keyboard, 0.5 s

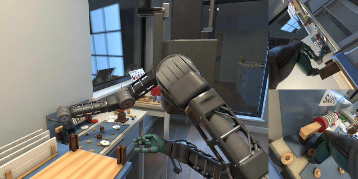R -410 545 1015, -8 99 -10, 4 10 99, 20, tips 15 22 125, 15 70 125, 6 44 74, -10 40 66. L 11 428 745, -100 2 -8, 8 1 -100, 45, tips 15 -17 124, 24 -77 126, 7 -77 125, -10 -40 66. Base. Camera 557, 0 22 98, 100 0 0

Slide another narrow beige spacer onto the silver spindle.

R> a1 r12 w1 x19 thumb 1 14 -4 index 2 -14 -4 middle 0 0 -3 ring 0 0 -3 L> x1
